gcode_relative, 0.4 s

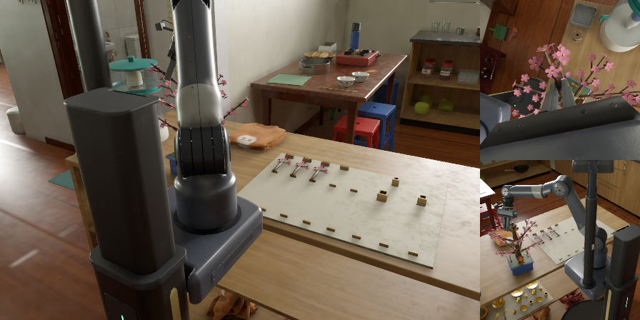R 420 406 1138, -25 36 -90, 83 56 -1, 10. Base. Camera -543 -474 1449, 76 48 -44, 52 -85 -3

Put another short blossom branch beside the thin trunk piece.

G91 G1 X8.0 Y-10.0 Z-11.6 A0.0 B0.0 C0.0 S0.4
